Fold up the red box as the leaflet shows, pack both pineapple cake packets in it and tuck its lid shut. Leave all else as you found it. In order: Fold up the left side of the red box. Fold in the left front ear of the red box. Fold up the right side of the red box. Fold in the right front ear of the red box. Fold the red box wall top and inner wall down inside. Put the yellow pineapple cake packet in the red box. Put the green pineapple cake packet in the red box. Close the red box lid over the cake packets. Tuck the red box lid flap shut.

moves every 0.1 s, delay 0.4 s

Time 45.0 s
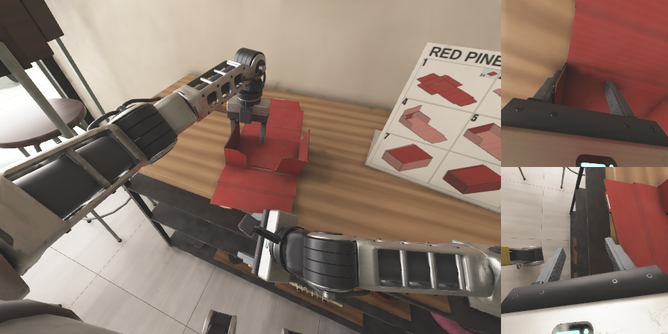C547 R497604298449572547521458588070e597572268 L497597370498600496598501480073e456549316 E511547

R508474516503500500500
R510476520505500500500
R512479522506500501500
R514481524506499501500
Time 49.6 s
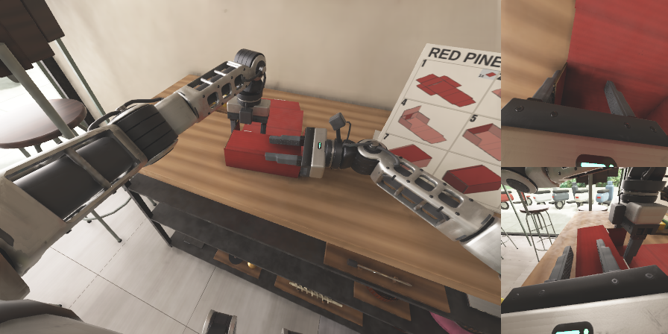C546 R510578342404511526523479595042e600571266 L498597371498600496598502481074e456550316 E511547

R503506503
R506506503
R507506502499498502500
R507507502497498503500
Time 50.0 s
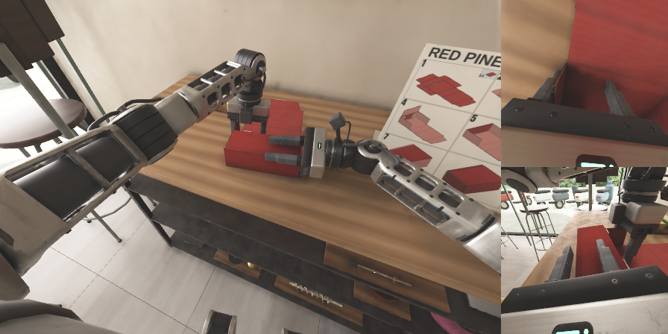C546 R510578342404511526523480595042e600571266 L498597371498600496598502481074e456550316 E511547

R506509501496498504500
R502507500495498505500
R500507501494499504500
R498506501496499502500
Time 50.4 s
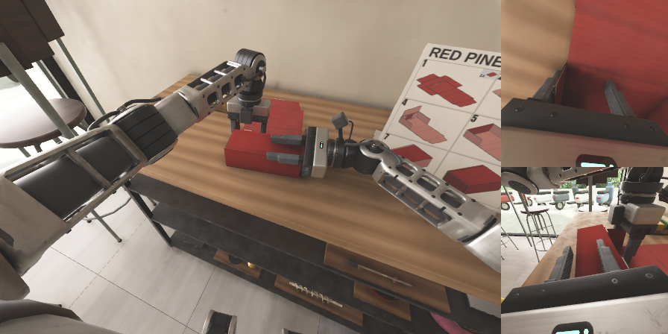C547 R511578342404510526523480595042e600571266 L498597371498600496598501481074e456550316 E511547

R495506501497499501500
R494506501
R494506501
R495505501
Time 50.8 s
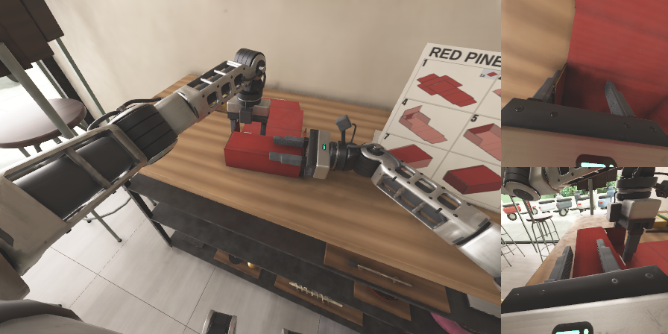C547 R512579342403504524523487596042e598573265 L498597370498600496598501481074e456549316 E511547

hold
hold
hold
hold
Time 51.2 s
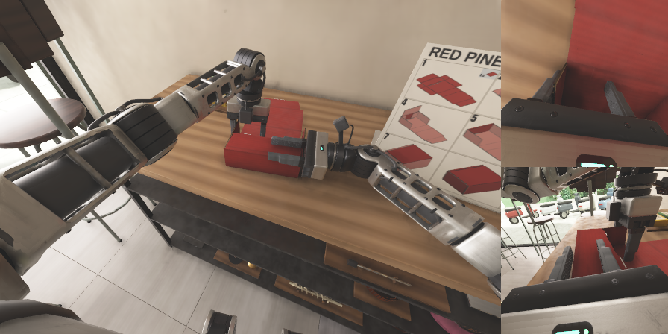C547 R511579342403503524524489597042e597574265 L497597370498600496598501481073e456549316 E511547

R497505500497499497500
R497506501494499495500
R497507501491499493500e508484509
R497508501490500491494
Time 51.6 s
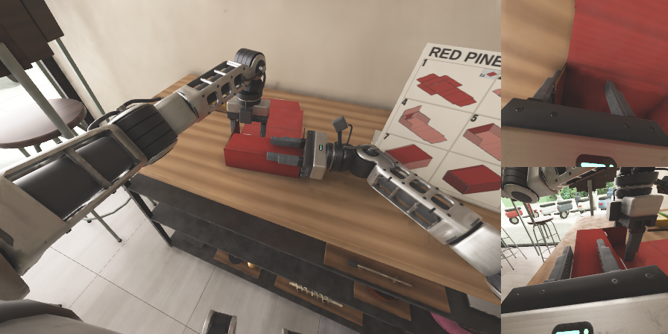C547 R511579343403503524524489597042e597574266 L497597370498600496598501481073e456549316 E511547

R498510501491500489500
R499512501494500488500
R499513501496500487500
R500514500496500487496
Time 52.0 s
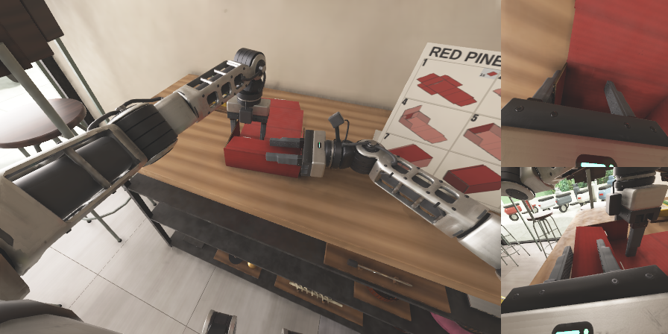C547 R510580343403511523523495597042e599570267 L497597370498600496598501481073e456549316 E511547

R500513499496500488500
R500514499496500489493
R500513498497500490500
R501513498498500491490
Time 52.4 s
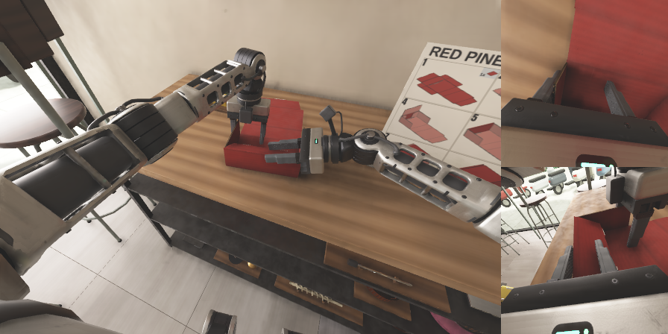C547 R510583342407528522523499597037e602562271 L497597371498600496598502481074e456549316 E511547

R501512497497500492490
R501511499498501493490
R501509499
R501508499499500499490
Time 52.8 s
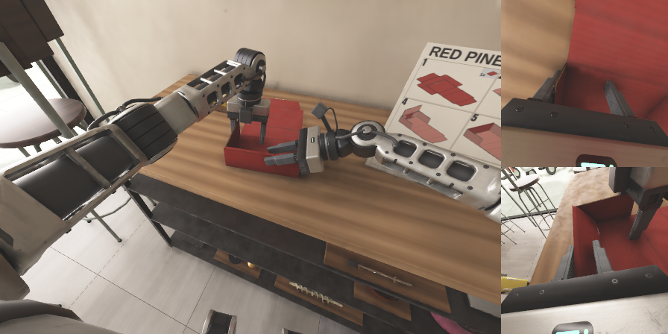C547 R510586341412543520522500597025e603556274 L498597371498600496598502481073e456549316 E511547

R500507498499500500490
R500506498498500501491
R500506498498499501500
hold
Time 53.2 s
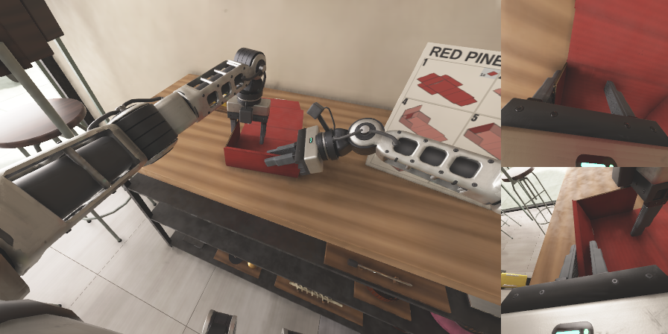C547 R510587340415548521523499597019e604552275 L498597370498600496598501481074e456549316 E511547

hold
hold
hold
hold
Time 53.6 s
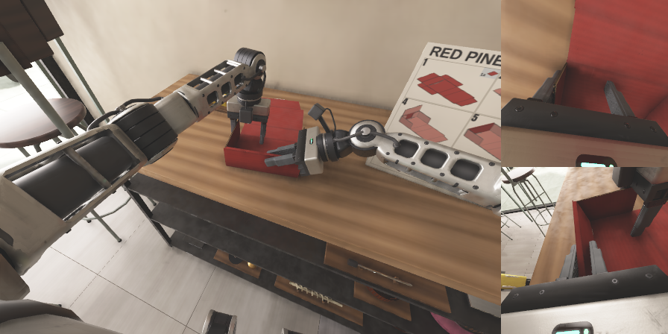C547 R510586340414547522524498597019e604553274 L498596370498600496598501481073e456549316 E511547

hold
R501507500
R503507501497499499515
R505508504497499497500
R505507506497499495505
R504508505497499492500
R504510503497499490500
R504510502497500488500
R505511501496500487494
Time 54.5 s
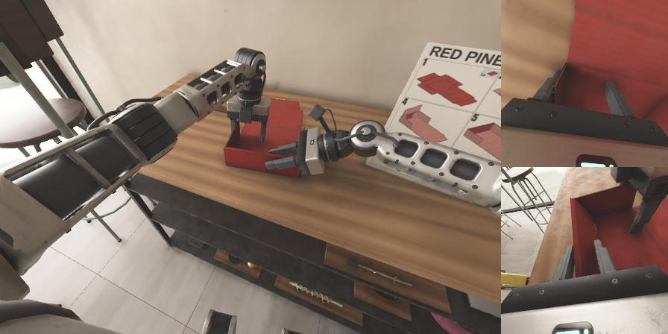C547 R511588340415548521523499597034e604553275 L498596370498600496598501480074e456549316 E511547

R504510500496500489500
R504508499498500491481
R503507497
R502506496498501498490
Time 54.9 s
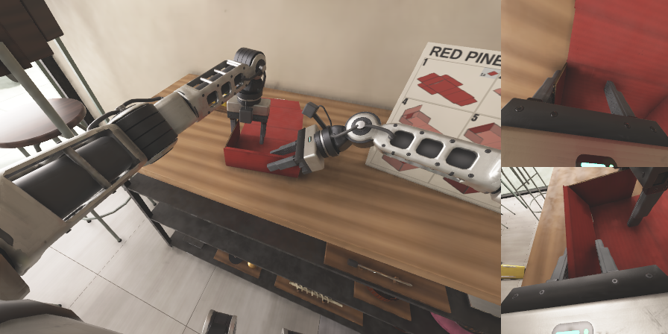C547 R513591342422560518523499597038e602547278 L498596370498600496598501480074e456549316 E511547

R501506494498501499490
R501506492497500499490
R501506491496500499490
R501506492496499499490
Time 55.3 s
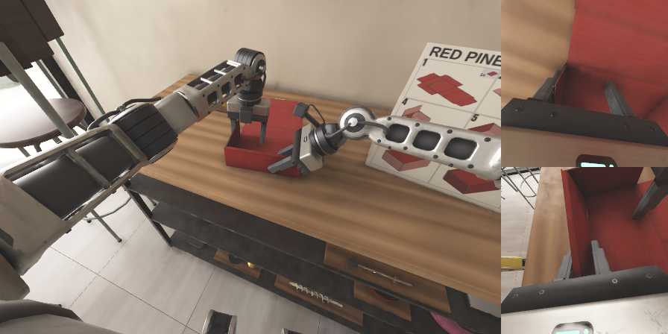C547 R513592340430569517522498598025e601542280 L498597371498600496598501481074e456549316 E511547

R501506493496499499490
R501507494497499499491
R501507495497499499492
R501506496496499500493
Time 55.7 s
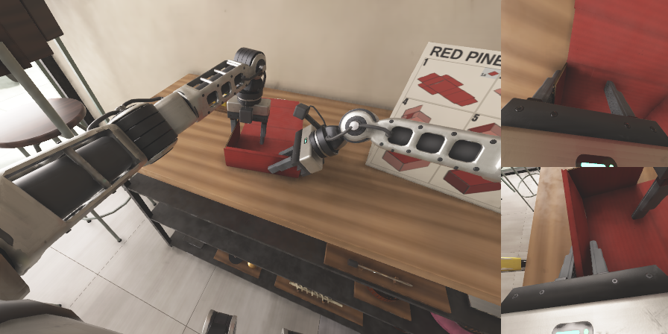C547 R513592339431570519524497597020e602542280 L498597370498600495598501480074e456549316 E511547

R501506496496499500493
R501507496497500499494
R501506497497500499495
R501506498497500499495
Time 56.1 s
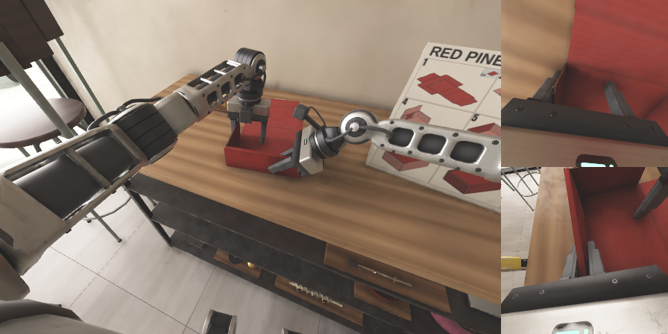C547 R513592338431570519523497597014e603541280 L498597370498600495598501480074e456549316 E511547

R501506498498500499495
hold
hold
hold
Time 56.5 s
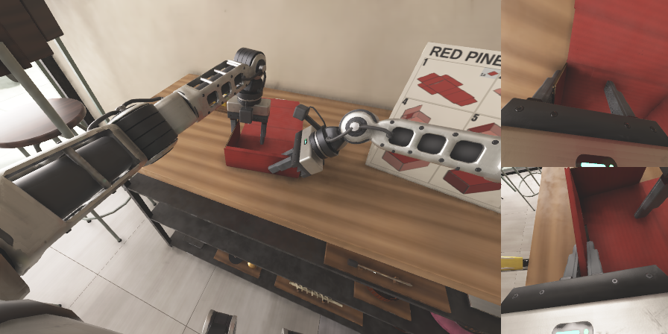C547 R513592338431570517523499597010e602541280 L498597370498600495598501480074e456549316 E511547

R501506498497500499500
R501506497496500500500
R501506497495500500500 L496517498
R501506497494500500500 L496513498
L496503498
R501506498496500500500 L496490499
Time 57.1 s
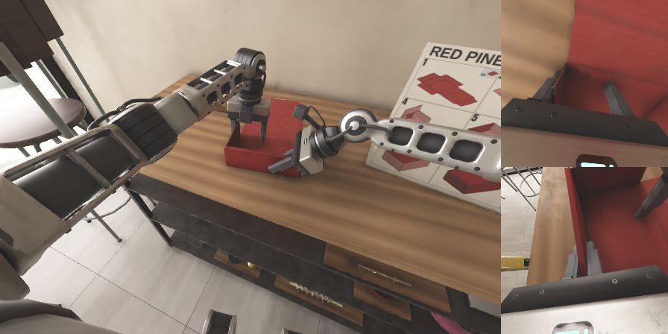C547 R513592338431570517523500597010e602542280 L498597370498600495598501480074e456549316 E511547

R501506499 L496473499
R500506500 L498460499500500501481
R500506501 L499460497499500497500
L501464492498500491479
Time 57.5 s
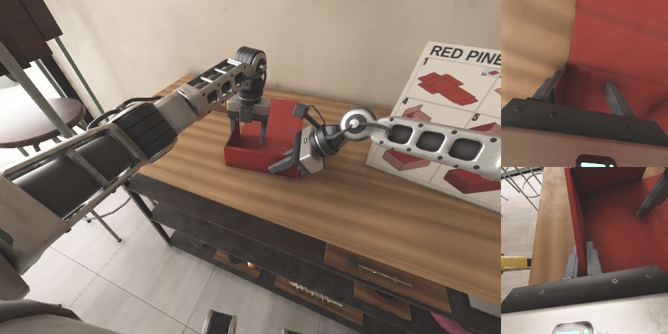C547 R513592337430570515523502597009e602541279 L497596369496600494598503480075e456549315 E511547

L499473484497500484500e464500502
L501483474496501477479e449511497
L494493472496500475500e442517492
L495497469496500475483e446523486
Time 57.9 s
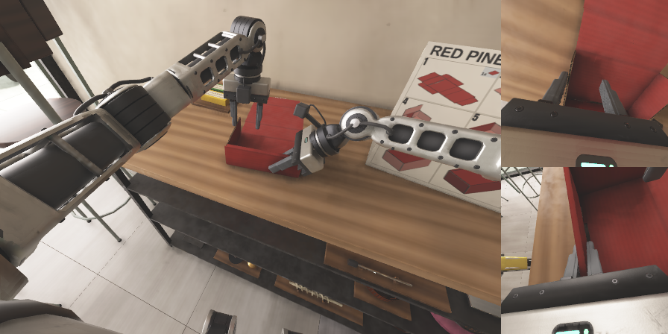C547 R513592338430570515524502597010e602542279 L495580369497600494598501481044e454543317 E511547

L496500468496500475500
L496503470496500476500
L496509474497500481500
L498515479498500487500
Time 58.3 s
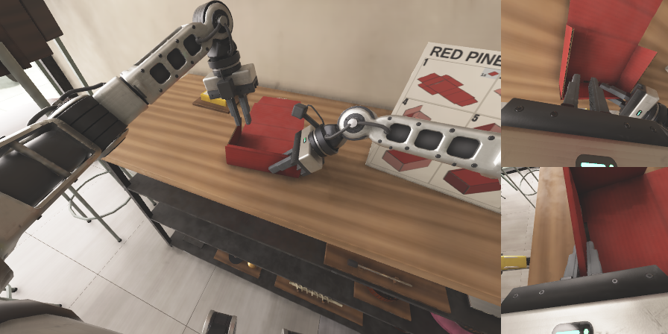C547 R513593338432572515524503597009e601541280 L495573358530595490593469480003e435547316 E511547

L500518487499500493500
R499504499497499503507 L501519494
Re498503501 L500517498
R498503499498499503500 L500517500
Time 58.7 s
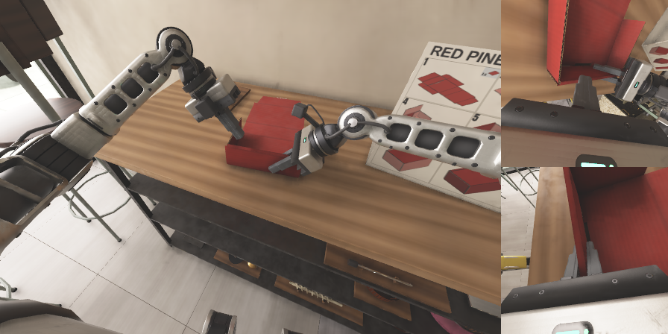C547 R513593338432572515524503597009e601541280 L493575346557581487579442482000e418558307 E511547

L500521499
L500523500
L500525500
L500526500
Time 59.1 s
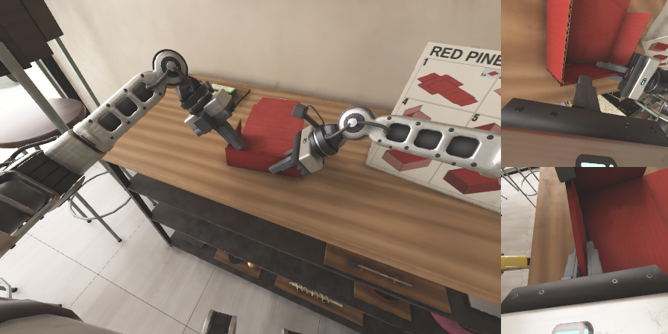C547 R513593338432572514524504597010e601541280 L493580343561578487576438481000e413563302 E511547

hold
L500526499
hold
hold
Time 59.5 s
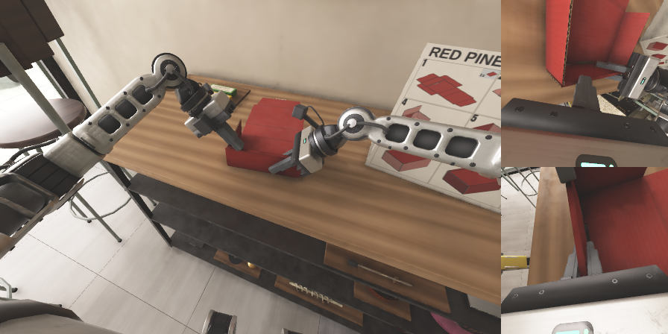C547 R513593338431571514524503597010e601541281 L494580344563577487574436481000e413564302 E511547

hold
R498503499498499502515 L500520500
R498503499498499502520 L500512500498500505514
L500499500499500504508
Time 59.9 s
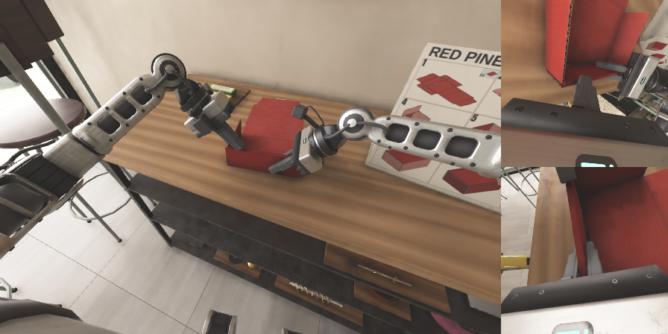C547 R513593338431571514523503597010e601541281 L493580344563577487574436481000e413564302 E511547

R498502500 L499486502502500502517
R498496501 L493477507509500499500
R499489499499500501508 L487468513516500496523
R500478500500502501500 L478474520521499494500
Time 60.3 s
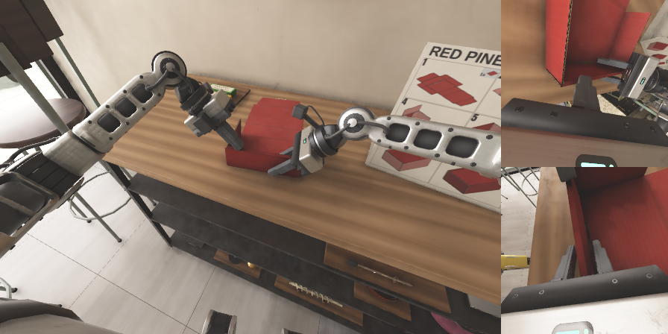C547 R513593338431571514523504597030e601541281 L494579343562577487575436481009e413563302 E511547

R501469500501505500510 L472483525523499494512
R505463499502511500500 L468491527524499495500
R511461496502516501510 L466495529525499496509e477505477
R519464491502519501500 L466498528525498497500
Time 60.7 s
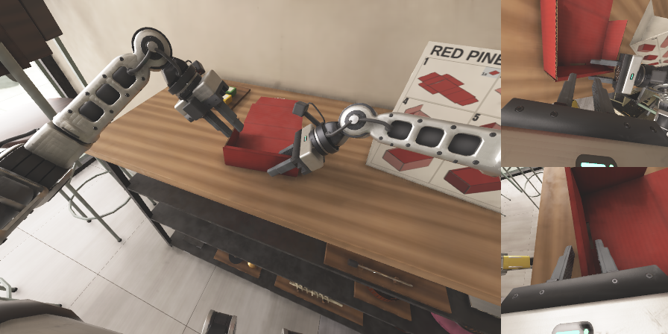C547 R513590337431571513523505597038e601540280 L489569347564577500573438471029e410560302 E511547

R526470486503519502509 L469500526523498498500
R531478482503519503500 L476500520517498499500
R533486481503519503500 L485501513511498499500
R528492484503515502500 L493501506506499500500
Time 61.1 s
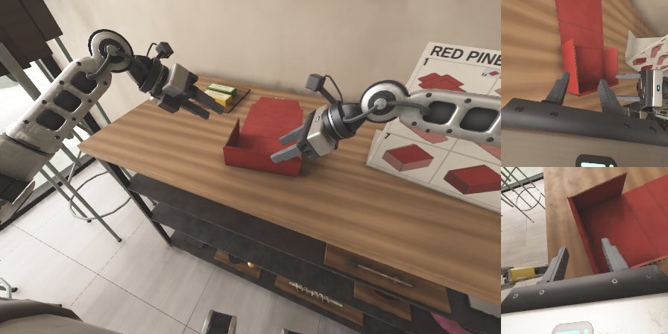C547 R516575336434570527541503591058e607530276 L475565359569567527570448451050e399560294 E511547

R520496488502510502500
R511499494501505501500
R504501498500502500500
R500501500
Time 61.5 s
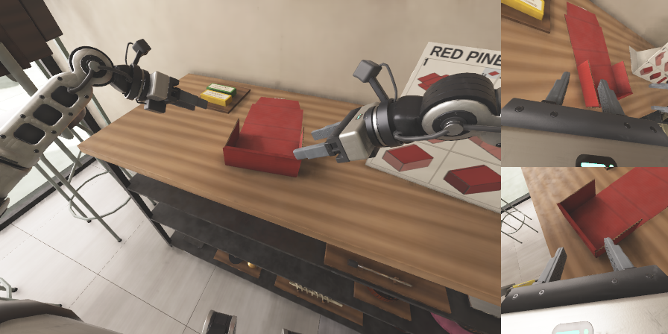C547 R530566329442566549565500576067e618522261 L466565366569558543570459442050e393561286 E511547

hold
hold
hold
hold
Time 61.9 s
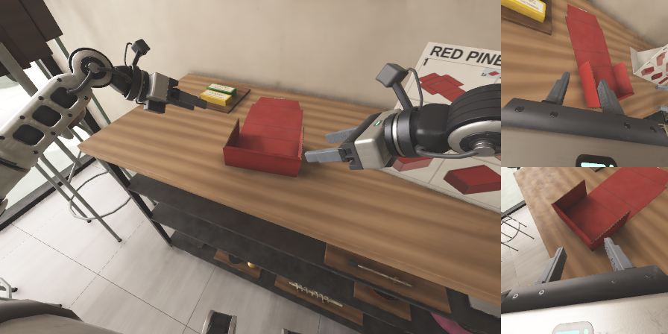C547 R534565326445564554570500572067e622522254 L466565366569558544571460442050e393561286 E511547

R500501499 L500499499
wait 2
R501500500
L500501500
B500500501
B500500507
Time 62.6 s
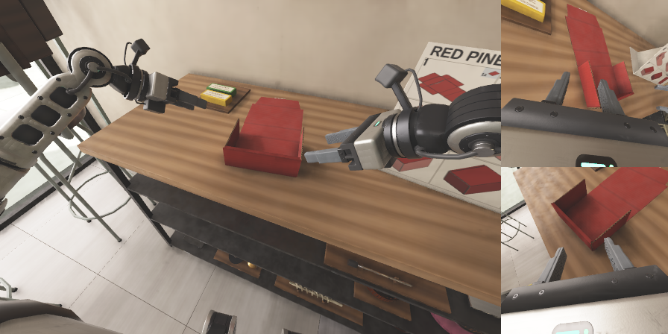C547 R534565326445564553570500572067e622522255 L466565366569558544571459442050e393561286 E511547

B500500515
L500500500 B500500523
R499500500 L499500500 B500500530
B500500537
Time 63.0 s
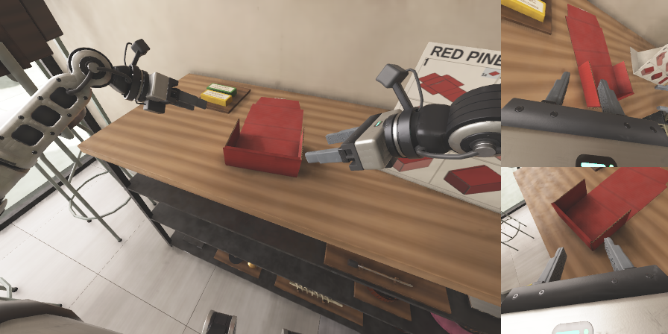C547 R534565326445564553570500572067e622522254 L466565366569558544571459442050e393561286 E511547

R499500500 B500500544
B500500551
B500500557
R499500500 L499500500 B500500562
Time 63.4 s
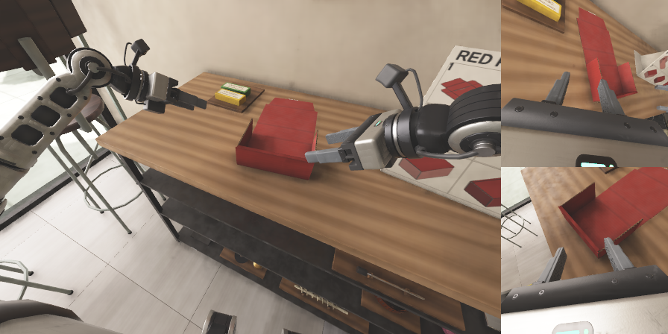C547 R534565326445564553570500572067e622522253 L466565366569558544571459442050e394561287 E511547

B500500567
B500500571
B500500575
B500500579
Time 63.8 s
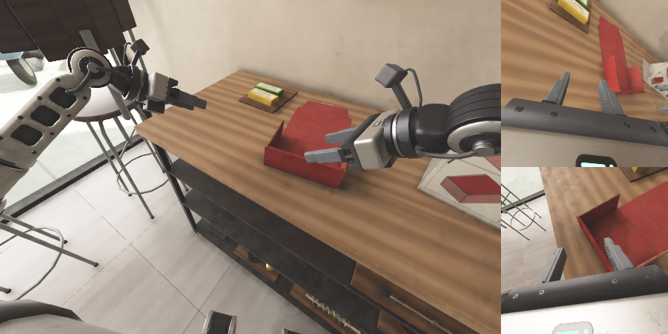C547 R534565326445564553570500572067e622522255 L466565366569558544571459442050e393561285 E511547

B500500581
B500500583
R500500500 B500500584
B500500584
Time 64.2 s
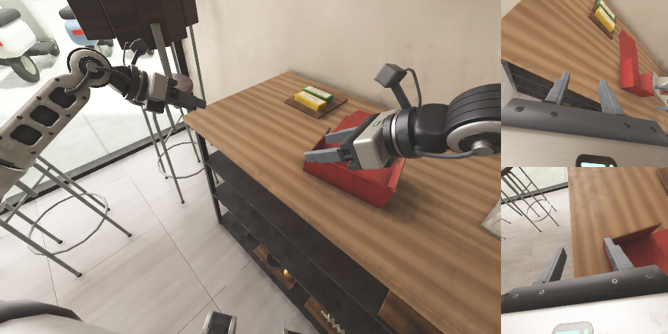C547 R533565326445564553570500572067e623522251 L466565366569558544571459442050e395561289 E511547

B500500583
B500500582
R500500500 B500500580
B500500577
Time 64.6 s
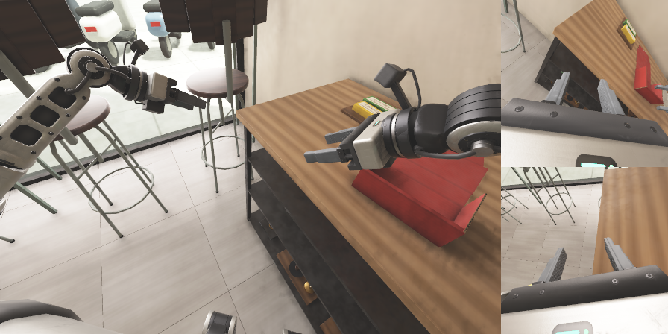C547 R533565326445564553570500572067e623522251 L466565366569558544571459442050e395561289 E511547

B500500574
B500500570
B500500565
B500500560
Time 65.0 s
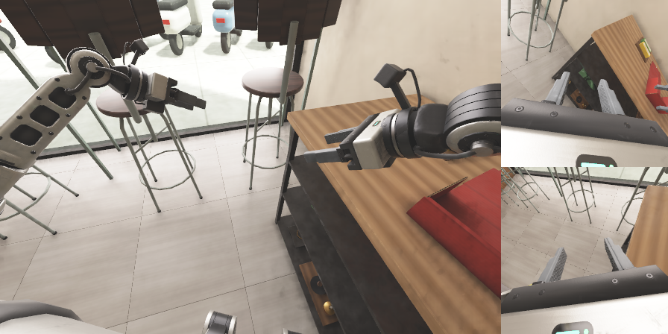C547 R533565326445564553570500572067e623522251 L466565366569558544571459442050e395561288 E511547

R501500500 B500500555
B500500548
B500500541
L501500500 B500500534
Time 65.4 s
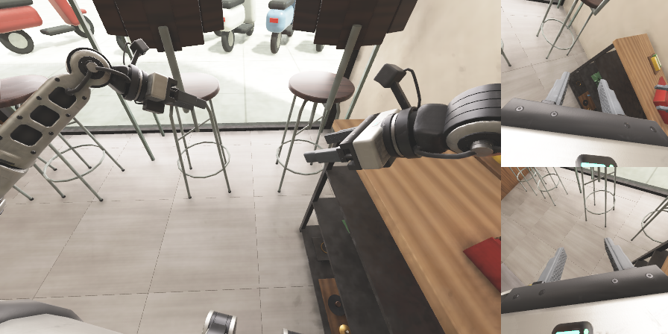C547 R533565326445564553570500572067e623522252 L466565366569558544570459442050e394561288 E511547

B500500527
L501500500 B500500520
R501500499 L501500500 B500500512
L501500500
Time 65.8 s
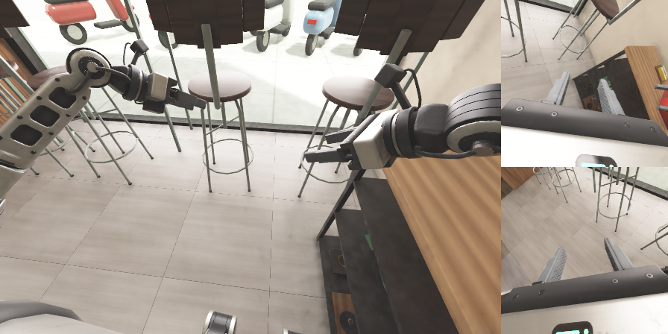C547 R534565326445564553570500572067e622522255 L466565366569558544570459442050e393561285 E511547

L501500500 B505500491
B513500476
L502501501 B522500461
R502501501 B529499449
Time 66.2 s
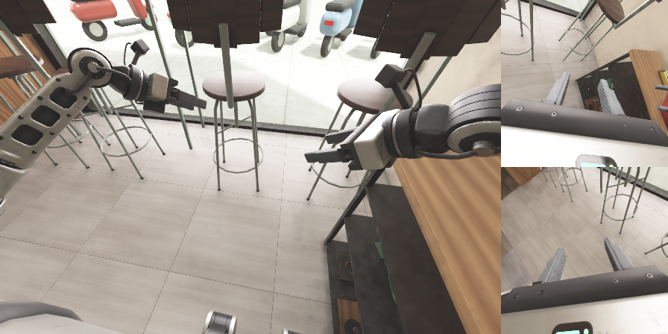C547 R534565326445564553570500572067e622522255 L466565366569558544571459442050e393561286 E511547

L501500501 B535498439
L501500501 B538497432
B540497428
L501500500 B539498429
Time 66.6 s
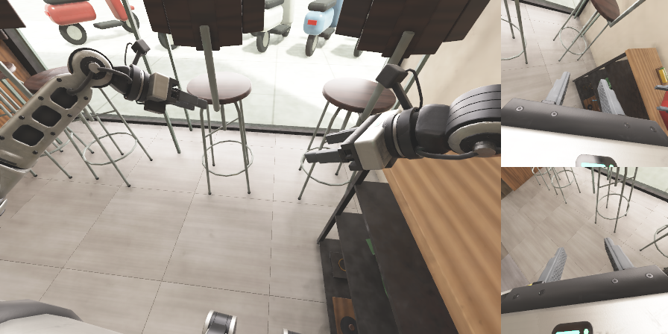C547 R534565326445564554570500572067e622523255 L467565366569558544571459442050e393561286 E511547

B537498434
B532498442
B526498453
L499500499500500499500 B518499467
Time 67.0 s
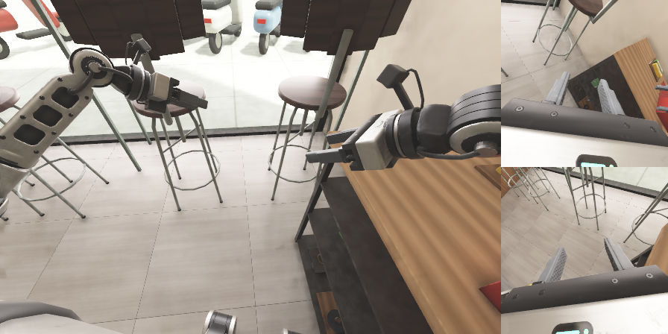C547 R534565326445564553570500572067e622523254 L467565366569558544570459442050e393561286 E511547

B509500482
R499499500 L498499499
R498499500 L498499498
R499500500
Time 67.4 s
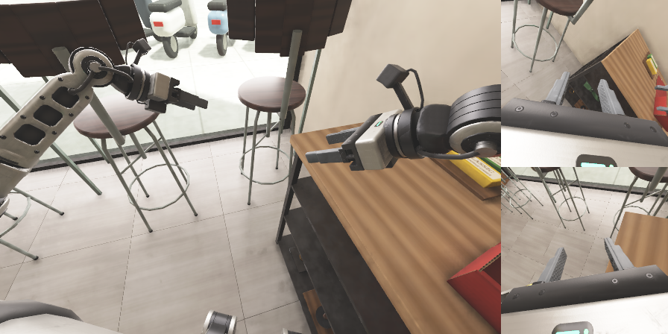C547 R534566326445564553570500572067e621523254 L467565366569558544571459442050e392561284 E511547

hold
L500500501
hold
hold
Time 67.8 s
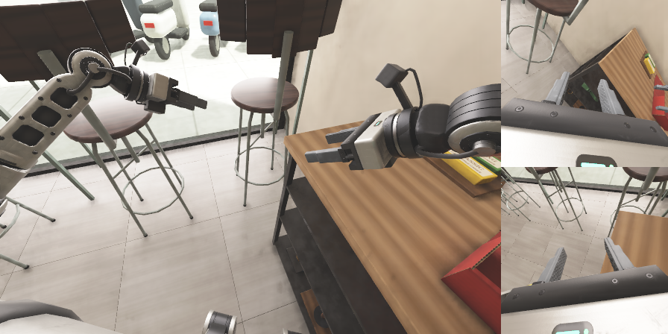C547 R534565326445564553570500572067e622523255 L467565366570557544570459442050e393562286 E511547

hold
E493499
E473497
E442494
E409490
E380486
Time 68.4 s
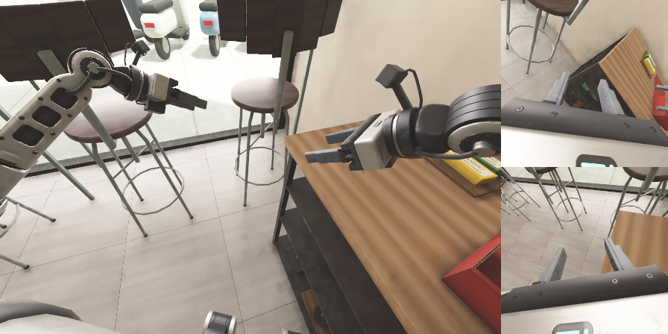C547 R534565326445564553570500572067e622523254 L466565366570557544570459442050e393562286 E511547

E360484
E352483
E355483
E370484
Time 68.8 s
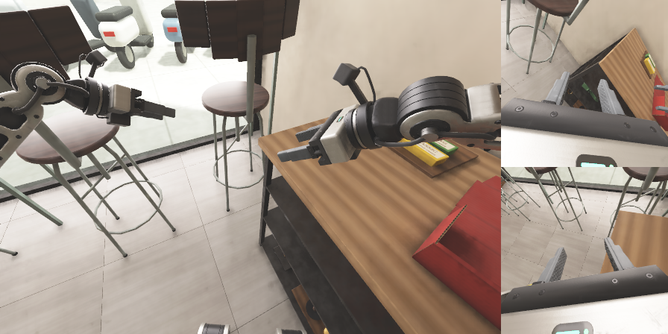C546 R514566331436564542554500584067e615523278 L440565357560557556580459457050e384562263 E500546

E396487
E430492
hold
hold
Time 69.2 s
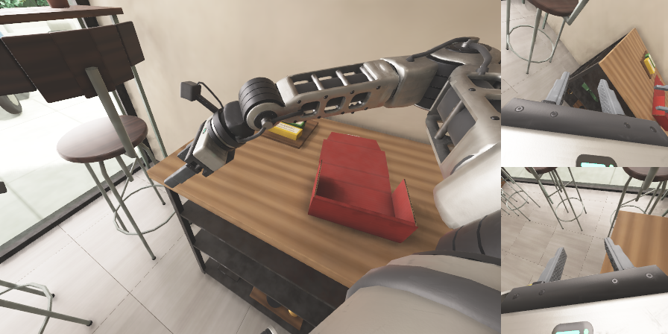C542 R461567323423564503504500600067e575524329 L385567308523557579591459504050e384563199 E469542

hold
hold
hold
hold
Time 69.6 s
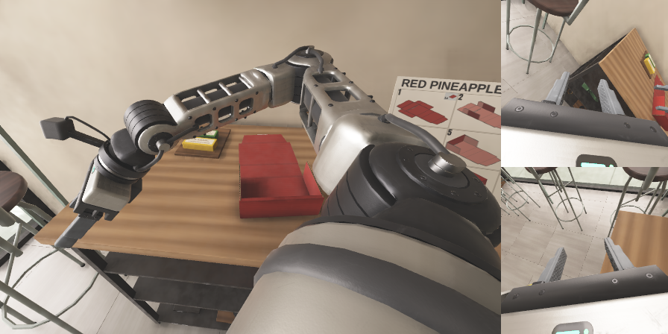C539 R425568297430564469460500592067e524525351 L362568250486557581580459543050e409564151 E444539

hold
R504500511500502500500
R508500524500504499500
R513500538500507499500
R517500548501509499500
R519501553501510499500
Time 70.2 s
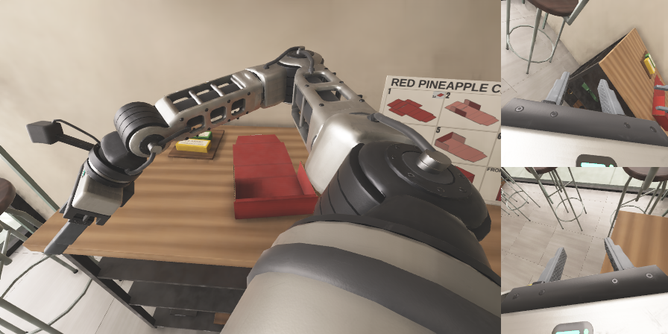C539 R424568295430564468458500591067e522525352 L362568247485557581580459544050e410564150 E443539

R518501554500510499500
R518502554500510500500
R518502553500510500500
R518502553500510500500
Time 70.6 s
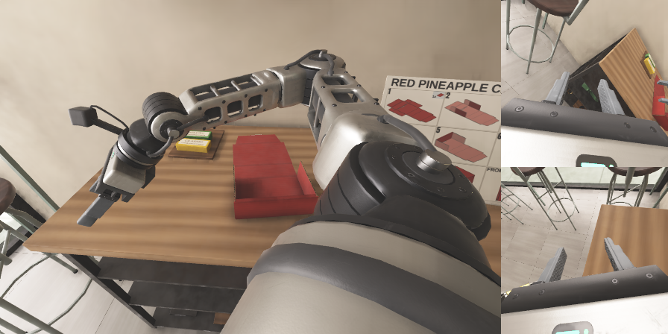C539 R429568311428565475467500595067e535527352 L362568247485557581580459544050e410564150 E443539

R517502553500510500500
R517504554500510500500
R517504554500510500500
R517505554501511500500
